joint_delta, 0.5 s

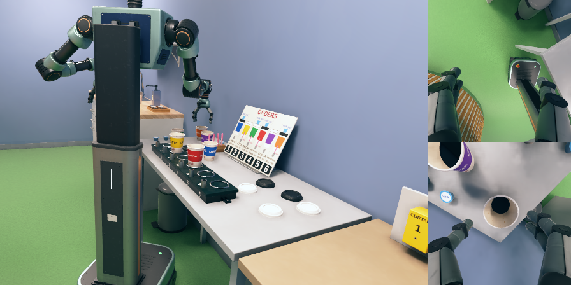R joints 32 -1 66 -1 -98 -78, 583 -226 136, 0 0 -100, 20 98 0, 93, tips 0 -56 145, 12 55 147, -12 55 147. L joints -7 50 121 51 -103 114, 375 381 224, 0 0 -100, 0 -100 0, 126, tips 0 75 145, 12 -74 147, -12 -74 147. Torso joints 915. Base. Camera -1243 -628 459, 96 16 -24, 19 -98 7

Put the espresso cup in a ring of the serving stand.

R498500470500534501501t500500500i500500500m500500500 L500500500500500500500 B500500500
